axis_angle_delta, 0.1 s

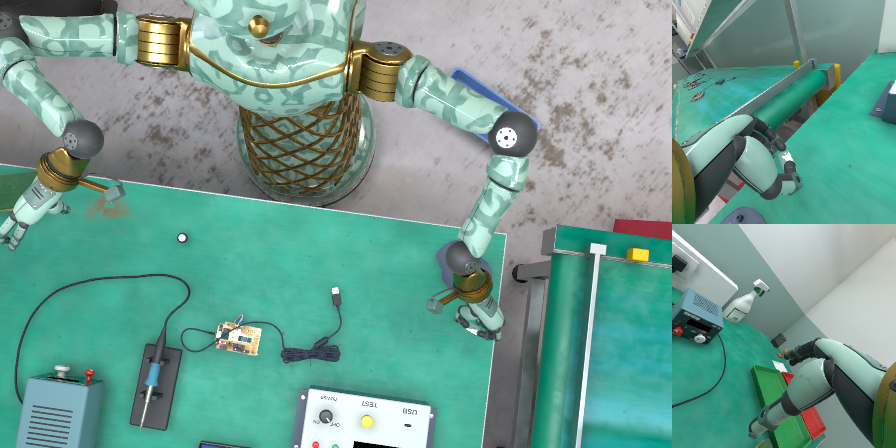R 399 -330 962, 30 -27 -91, 68 -61 40, 81, tips 13 -10 103, 18 89 104, 3 90 105. L 469 409 784, 39 -16 -91, -37 -93 0, 10, tips 14 -23 90, 15 -54 92, 5 -37 57. Camera 443 168 2066, -10 -2 -99, -14 99 -1

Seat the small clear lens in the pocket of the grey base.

right position: -0.1 0.0 0.0
left position: -4.0 -0.7 0.3; rotation: -0.02 0.01 -1.00 4.0; gripper: 0.7; thumb: 0.0 -0.1 0.0; index: 0.1 0.4 -0.2; middle: 0.0 0.0 0.0
